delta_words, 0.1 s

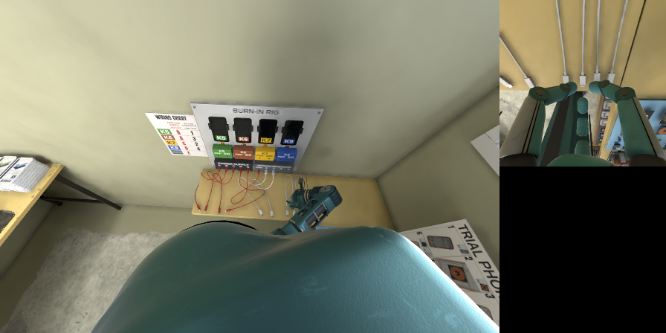R 229 797 261, -1 100 -5, 83 -2 -55, 23, tips 0 -19 153, 18 10 153, -17 10 152. Base. Head -30 57. Camera 855, 0 84 54, 100 0 0

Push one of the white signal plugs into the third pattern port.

R right 1 down 22 away 1 cw 1 open 1t500500500i500500500m500500500 B500500500
